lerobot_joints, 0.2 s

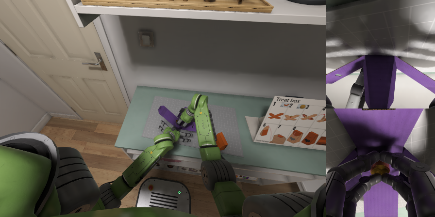R joints -12 -13 64 53 153 119 -8, 513 -50 833, 8 25 -97, -95 32 0, 0, tips 19 -8 146, 18 5 146, -18 7 145, -18 -6 145. L joints -38 -33 37 99 7 -74 -49, 452 -20 825, 64 -23 -73, 33 94 0, 126, tips 19 101 127, 18 -102 129, -18 -101 129, -18 102 129. Torso joints 691. Base. Camera 104 11 1528, 58 9 -81, 15 -99 0
{"right_j1.pos": -11.8, "right_j2.pos": -13.1, "right_j3.pos": 64.1, "right_j4.pos": 53.3, "right_j5.pos": 153.0, "right_j6.pos": 118.7, "right_j7.pos": -7.6, "right_grip.pos": 0, "right_thumb_x.pos": 18.8, "right_thumb_y.pos": -7.7, "right_thumb_z.pos": 145.6, "right_index_x.pos": 18.4, "right_index_y.pos": 5.3, "right_index_z.pos": 146.2, "right_middle_x.pos": -18.4, "right_middle_y.pos": 7.3, "right_middle_z.pos": 145.0, "right_ring_x.pos": -18.4, "right_ring_y.pos": -5.8, "right_ring_z.pos": 145.0, "left_j1.pos": -37.6, "left_j2.pos": -32.6, "left_j3.pos": 37.2, "left_j4.pos": 99.3, "left_j5.pos": 6.8, "left_j6.pos": -74.1, "left_j7.pos": -49.2, "left_grip.pos": 100, "left_thumb_x.pos": 18.8, "left_thumb_y.pos": 101.4, "left_thumb_z.pos": 126.9, "left_index_x.pos": 18.4, "left_index_y.pos": -102.0, "left_index_z.pos": 128.9, "left_middle_x.pos": -18.4, "left_middle_y.pos": -100.9, "left_middle_z.pos": 129.5, "left_ring_x.pos": -18.4, "left_ring_y.pos": 102.1, "left_ring_z.pos": 128.9, "t1.pos": 690.5, "forward.pos": 0.0, "left.pos": 0.0, "turn_left.pos": 0.0}

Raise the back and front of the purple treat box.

{"right_j1.pos": -11.8, "right_j2.pos": -13.0, "right_j3.pos": 64.0, "right_j4.pos": 53.2, "right_j5.pos": 152.9, "right_j6.pos": 118.6, "right_j7.pos": -7.5, "right_grip.pos": 0, "right_thumb_x.pos": 18.9, "right_thumb_y.pos": -5.0, "right_thumb_z.pos": 144.6, "right_index_x.pos": 18.4, "right_index_y.pos": 1.6, "right_index_z.pos": 144.9, "right_middle_x.pos": -18.4, "right_middle_y.pos": 4.9, "right_middle_z.pos": 144.5, "right_ring_x.pos": -18.4, "right_ring_y.pos": -2.8, "right_ring_z.pos": 144.0, "left_j1.pos": -37.0, "left_j2.pos": -30.5, "left_j3.pos": 36.5, "left_j4.pos": 97.2, "left_j5.pos": 6.7, "left_j6.pos": -72.9, "left_j7.pos": -50.0, "left_grip.pos": 100, "left_thumb_x.pos": 18.8, "left_thumb_y.pos": 101.3, "left_thumb_z.pos": 126.9, "left_index_x.pos": 18.4, "left_index_y.pos": -102.3, "left_index_z.pos": 128.7, "left_middle_x.pos": -18.4, "left_middle_y.pos": -102.2, "left_middle_z.pos": 128.6, "left_ring_x.pos": -18.4, "left_ring_y.pos": 102.4, "left_ring_z.pos": 128.7, "t1.pos": 690.4, "forward.pos": 0.0, "left.pos": 0.0, "turn_left.pos": 0.0}
